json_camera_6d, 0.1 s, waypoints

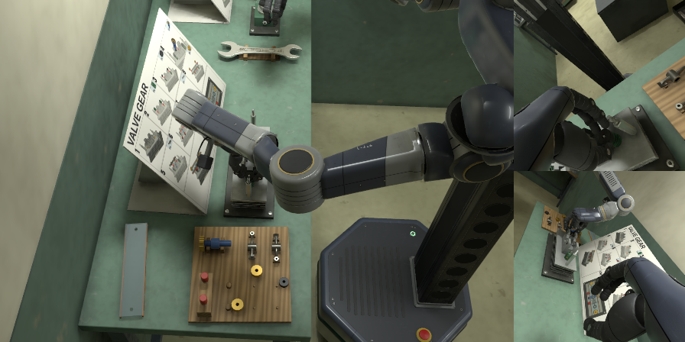R 48 -390 1465, -13 75 64, -41 55 -73, 32, tips 15 24 124, 24 70 125, 6 70 125, -10 40 66, -21 39 59. L -17 6 1340, -1 55 83, -100 -2 0, 19, tips 16 -29 125, 24 -62 125, 7 -63 125, -10 -42 58, -22 -41 53. Base. Camera 1217, 0 -56 -83
{"right": {"position": [0.048, -0.390, 1.465], "rotation": [0.901, 0.359, -0.243, -0.414, 0.549, -0.726], "gripper": 0.032, "thumb": [0.015, 0.024, 0.124], "index": [0.024, 0.070, 0.125], "middle": [0.006, 0.070, 0.125], "ring": [-0.010, 0.040, 0.066], "little": [-0.021, 0.039, 0.059]}, "left": {"position": [-0.017, 0.006, 1.340], "rotation": [-0.015, 0.834, -0.552, -1.000, -0.016, 0.004], "gripper": 0.019, "thumb": [0.016, -0.029, 0.125], "index": [0.024, -0.062, 0.125], "middle": [0.007, -0.063, 0.125], "ring": [-0.010, -0.042, 0.058], "little": [-0.022, -0.041, 0.053]}, "base": [0.000, 0.000, 0.000]}

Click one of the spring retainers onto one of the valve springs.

{"right": {"position": [0.048, -0.390, 1.465], "rotation": [0.901, 0.360, -0.243, -0.415, 0.549, -0.726], "gripper": 0.031, "thumb": [0.015, 0.023, 0.125], "index": [0.024, 0.070, 0.125], "middle": [0.006, 0.069, 0.125], "ring": [-0.010, 0.040, 0.066], "little": [-0.020, 0.038, 0.060]}, "left": {"position": [-0.017, 0.006, 1.339], "rotation": [-0.013, 0.830, -0.557, -1.000, -0.010, 0.008], "gripper": 0.020, "thumb": [0.016, -0.029, 0.124], "index": [0.024, -0.063, 0.125], "middle": [0.007, -0.064, 0.125], "ring": [-0.010, -0.042, 0.058], "little": [-0.022, -0.041, 0.054]}, "base": [0.000, 0.000, 0.000]}
